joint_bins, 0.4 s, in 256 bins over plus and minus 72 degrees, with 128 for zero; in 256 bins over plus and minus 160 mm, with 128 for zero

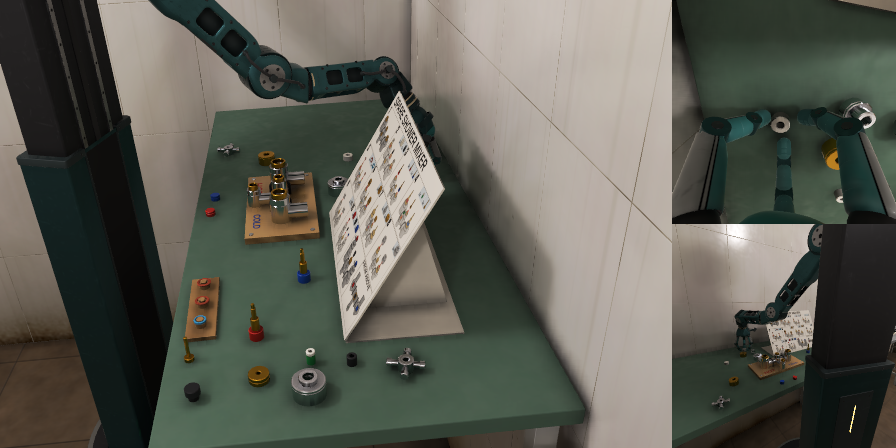R joints -40 33 53 -31 -59 -127, 511 304 871, 0 0 -100, -100 5 0, 37, tips 0 -27 152, 23 14 153, -23 13 152. Torso joints 786. Base. Camera 727 -1060 1544, -25 83 -50, 97 26 -5

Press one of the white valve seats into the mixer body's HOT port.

128 127 129 128 127 128 53 128 132 128 124 126 128 130 126 128 128 128 128 128
